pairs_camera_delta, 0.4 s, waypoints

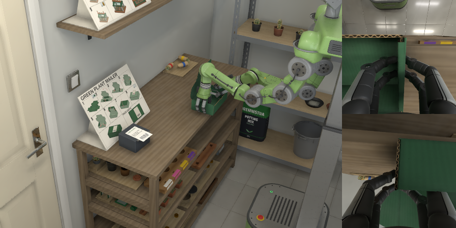R 278 -153 2535, -74 24 63, -43 55 -72, 16, tips 18 -10 146, 18 22 145, -18 7 145, -18 -12 147. L 181 -25 2401, -5 84 54, -49 45 -74, 8, tips 19 13 146, 18 -11 144, -18 -9 145, -18 14 146. Base. Camera 1306, 2 -84 -55

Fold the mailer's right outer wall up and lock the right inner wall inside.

R: position x=+1 y=+12 z=+7 rotation rx=-4.4 ry=+4.0 rz=-5.7 grip=-15 thumb thumb_x=+0 thumb_y=+14 thumb_z=-7 index index_x=+0 index_y=-16 index_z=-5 middle middle_x=+0 middle_y=-19 middle_z=-10 ring ring_x=+0 ring_y=+24 ring_z=-12 | L: position x=-1 y=-1 z=+3 rotation rx=+0.1 ry=+0.2 rz=-0.1 grip=-3 thumb thumb_x=+0 thumb_y=-3 thumb_z=-1 index index_x=+0 index_y=+0 index_z=+0 middle middle_x=+0 middle_y=+1 middle_z=+0 ring ring_x=+0 ring_y=-7 ring_z=-2 | base forward=+0 left=+0 turn_left=+0.0
